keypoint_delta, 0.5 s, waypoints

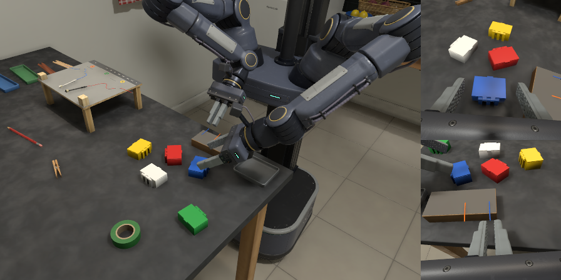R 22 561 856, -44 60 -67, -84 0 55, 10. L 6 540 666, -78 59 23, 29 0 96, 78. Camera 603, 1 59 80, 100 -2 0

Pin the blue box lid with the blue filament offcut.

R503502499501501499494501504 L480540505
